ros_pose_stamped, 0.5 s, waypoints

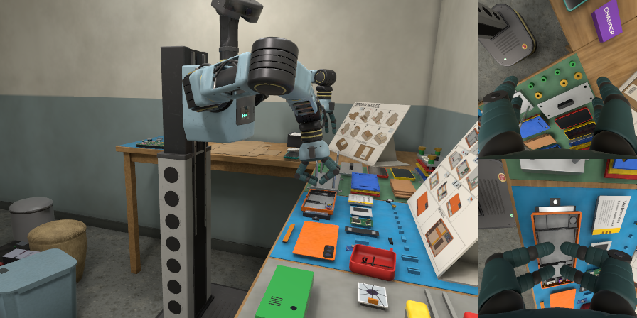R 374 -95 51, 21 -1 -98, 98 0 21, 6, tips 19 -11 109, 19 11 109, -19 11 109, -19 -11 109. L 330 377 152, 0 -1 -100, 50 87 -1, 112, tips 19 66 131, 19 -66 131, -19 -66 131, -19 66 131. Base. Camera 448 -1016 321, -32 92 -21, 94 33 1
right_pose: {position: {x: 0.3741, y: -0.0953, z: 0.0506}, orientation: {x: 0.705, y: 0.702, z: 0.069, w: 0.079}}
right_gripper: {position: 0.0065}
right_thumb: {thumb_x: 0.0186, thumb_y: -0.0112, thumb_z: 0.1094}
right_index: {index_x: 0.0186, index_y: 0.0115, index_z: 0.1093}
right_middle: {middle_x: -0.0186, middle_y: 0.0110, middle_z: 0.1088}
right_ring: {ring_x: -0.0186, ring_y: -0.0110, ring_z: 0.1088}
left_pose: {position: {x: 0.3297, y: 0.3768, z: 0.1517}, orientation: {x: 0.258, y: 0.966, z: -0.005, w: 0.002}}
left_gripper: {position: 0.1117}
left_thumb: {thumb_x: 0.0186, thumb_y: 0.0661, thumb_z: 0.1311}
left_index: {index_x: 0.0186, index_y: -0.0660, index_z: 0.1311}
left_middle: {middle_x: -0.0186, middle_y: -0.0660, middle_z: 0.1311}
left_ring: {ring_x: -0.0186, ring_y: 0.0661, ring_z: 0.1311}
base: {forward: 0.0000, left: 0.0000, turn_left: 0.000}

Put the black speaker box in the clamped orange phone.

right_pose: {position: {x: 0.3761, y: -0.1010, z: 0.0486}, orientation: {x: 0.703, y: 0.703, z: 0.076, w: 0.076}}
right_gripper: {position: 0.0058}
right_thumb: {thumb_x: 0.0186, thumb_y: -0.0106, thumb_z: 0.1093}
right_index: {index_x: 0.0186, index_y: 0.0103, index_z: 0.1091}
right_middle: {middle_x: -0.0186, middle_y: 0.0103, middle_z: 0.1088}
right_ring: {ring_x: -0.0186, ring_y: -0.0111, ring_z: 0.1087}
left_pose: {position: {x: 0.3305, y: 0.3686, z: 0.1537}, orientation: {x: 0.258, y: 0.966, z: -0.001, w: 0.000}}
left_index: {index_x: 0.0186, index_y: -0.0661, index_z: 0.1311}
left_middle: {middle_x: -0.0186, middle_y: -0.0661, middle_z: 0.1310}
left_ring: {ring_x: -0.0186, ring_y: 0.0661, ring_z: 0.1310}
base: {forward: 0.0005, left: -0.0027, turn_left: -0.001}
